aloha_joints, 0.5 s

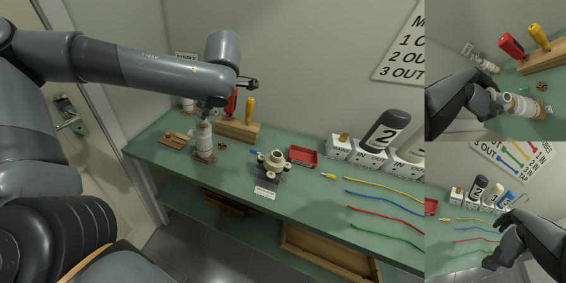R joints 94 100 -67 120 -97 89 -110, 479 -267 233, 0 0 -100, 87 -49 0, 74, tips 17 1 123, 28 92 125, 6 92 124, -13 40 67. L joints 117 88 -104 132 75 -97 92, 507 287 211, -12 24 -96, -81 -58 -4, 25, tips 17 -25 123, 25 -67 125, 6 -66 124, -14 -43 56. Torso joints 521. Base. Camera 122 40 483, 66 37 -66, 49 -87 0
[2.047, 1.541, -1.809, 2.306, 1.314, -1.686, 1.613, 0.26, 0.017, -0.025, 0.123, 0.025, -0.067, 0.125, 0.006, -0.066, 0.124, -0.014, -0.043, 0.056, 1.637, 1.744, -1.174, 2.089, -1.698, 1.551, -1.920, 0.77, 0.017, 0.001, 0.123, 0.028, 0.092, 0.125, 0.006, 0.092, 0.124, -0.013, 0.040, 0.067, 0.521, 0.000, 0.000, 0.000]

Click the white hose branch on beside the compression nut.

[2.015, 1.535, -1.827, 2.310, 1.286, -1.662, 1.628, 0.10, 0.025, -0.076, 0.095, 0.023, -0.037, 0.112, 0.006, -0.041, 0.111, -0.013, -0.043, 0.056, 1.637, 1.731, -1.176, 2.078, -1.702, 1.556, -1.919, 0.77, 0.017, 0.002, 0.123, 0.028, 0.092, 0.125, 0.006, 0.091, 0.124, -0.013, 0.040, 0.066, 0.520, 0.000, 0.000, 0.000]
